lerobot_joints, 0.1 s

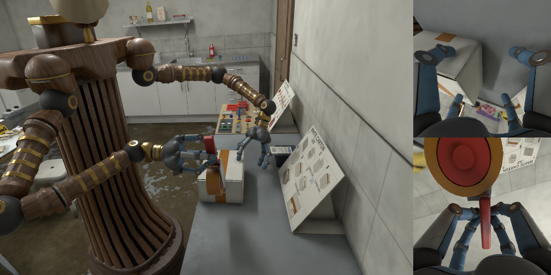R joints 67 67 -111 142 -21 -55 52, 661 -95 1088, 92 39 -7, -13 46 88, 15, tips 0 -15 175, 27 6 176, 16 19 173, -9 -5 172. L joints 62 82 -105 91 115 -68 -90, 649 295 848, -13 -53 -84, 31 78 -54, 160, tips 0 90 179, 90 0 179, 0 -90 179, -90 1 179. Torso joints 296. Base. Camera 1067 -782 1544, -47 77 -43, 87 49 -7
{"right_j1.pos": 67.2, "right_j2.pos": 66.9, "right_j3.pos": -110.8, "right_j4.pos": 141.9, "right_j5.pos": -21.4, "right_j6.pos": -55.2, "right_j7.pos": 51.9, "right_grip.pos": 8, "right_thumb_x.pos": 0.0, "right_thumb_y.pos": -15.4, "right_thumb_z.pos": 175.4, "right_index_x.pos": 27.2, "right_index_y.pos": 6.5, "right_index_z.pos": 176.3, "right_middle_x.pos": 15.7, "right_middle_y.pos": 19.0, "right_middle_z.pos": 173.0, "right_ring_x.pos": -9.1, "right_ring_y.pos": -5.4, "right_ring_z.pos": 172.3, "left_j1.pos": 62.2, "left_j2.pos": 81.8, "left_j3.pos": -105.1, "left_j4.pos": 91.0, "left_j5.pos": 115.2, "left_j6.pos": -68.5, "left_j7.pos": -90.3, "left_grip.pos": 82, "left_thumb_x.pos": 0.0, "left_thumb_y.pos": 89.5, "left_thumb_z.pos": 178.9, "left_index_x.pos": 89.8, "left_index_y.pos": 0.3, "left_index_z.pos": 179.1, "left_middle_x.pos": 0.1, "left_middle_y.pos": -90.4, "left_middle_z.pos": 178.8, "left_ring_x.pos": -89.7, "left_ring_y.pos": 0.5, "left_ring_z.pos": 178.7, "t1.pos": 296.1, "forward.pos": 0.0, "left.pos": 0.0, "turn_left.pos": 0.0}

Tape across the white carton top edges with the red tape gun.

{"right_j1.pos": 76.4, "right_j2.pos": 63.9, "right_j3.pos": -112.1, "right_j4.pos": 137.5, "right_j5.pos": -21.8, "right_j6.pos": -41.9, "right_j7.pos": 59.5, "right_grip.pos": 0, "right_thumb_x.pos": 0.0, "right_thumb_y.pos": 6.8, "right_thumb_z.pos": 159.8, "right_index_x.pos": -8.8, "right_index_y.pos": -2.6, "right_index_z.pos": 153.3, "right_middle_x.pos": 2.7, "right_middle_y.pos": -9.0, "right_middle_z.pos": 153.0, "right_ring_x.pos": 18.9, "right_ring_y.pos": 1.6, "right_ring_z.pos": 150.3, "left_j1.pos": 61.9, "left_j2.pos": 82.5, "left_j3.pos": -105.8, "left_j4.pos": 92.0, "left_j5.pos": 113.7, "left_j6.pos": -67.3, "left_j7.pos": -88.5, "left_grip.pos": 74, "left_thumb_x.pos": 0.0, "left_thumb_y.pos": 89.6, "left_thumb_z.pos": 178.8, "left_index_x.pos": 89.3, "left_index_y.pos": -0.1, "left_index_z.pos": 179.1, "left_middle_x.pos": -1.9, "left_middle_y.pos": -77.8, "left_middle_z.pos": 180.8, "left_ring_x.pos": -90.1, "left_ring_y.pos": 0.4, "left_ring_z.pos": 178.6, "t1.pos": 295.4, "forward.pos": 0.0, "left.pos": 0.1, "turn_left.pos": 0.0}
